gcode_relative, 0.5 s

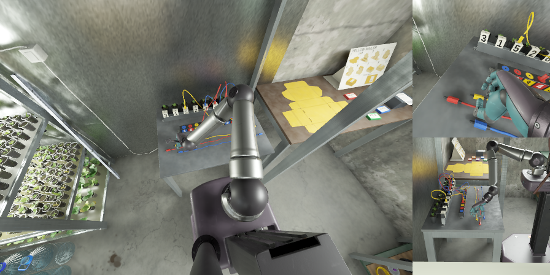R 507 231 19, 3 39 -92, 100 -8 0, 12, tips 17 28 106, 17 66 108, 6 43 74, -10 41 66, -21 40 59. Base. Head -12 58. Camera 10 139 854, 52 -11 -85, -21 -98 0

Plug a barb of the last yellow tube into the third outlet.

G91 G1 X0.6 Y-0.7 Z-16.9
